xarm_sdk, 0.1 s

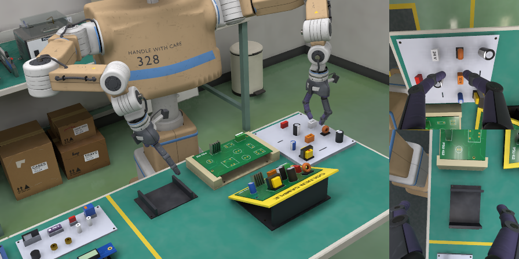R 393 -137 113, -8 33 -94, 98 19 -2, 126, tips 0 -91 135, 0 90 136. L 370 414 79, 0 -1 -100, 98 19 0, 33, tips 0 26 146, 0 -24 146. Base. Camera 1539 -428 898, -81 28 -51, 38 92 -8
right.set_servo_cartesian([392.8, -137.5, 112.5, -179.1, -19.6, 100.4])
right.set_gripper_position(850)
right.move_thumb(0.0, -91.1, 135.3)
right.move_index(0.0, 90.3, 136.0)
left.set_servo_cartesian([370.0, 414.2, 79.2, -179.9, 0.5, 100.7])
left.set_gripper_position(225)
left.move_thumb(0.0, 25.5, 146.2)
left.move_index(0.0, -24.5, 146.2)
base.move(0.0, 0.0, 0.0)

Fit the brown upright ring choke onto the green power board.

right.set_servo_cartesian([392.8, -137.5, 112.6, -179.1, -19.5, 100.4])
right.move_thumb(0.0, -91.1, 134.7)
right.move_index(0.0, 91.0, 135.5)
left.set_servo_cartesian([378.9, 447.0, 69.3, -180.3, 0.0, 100.7])
left.set_gripper_position(227)
left.move_index(0.0, -24.6, 146.1)
base.move(0.1, -0.1, 0.0)
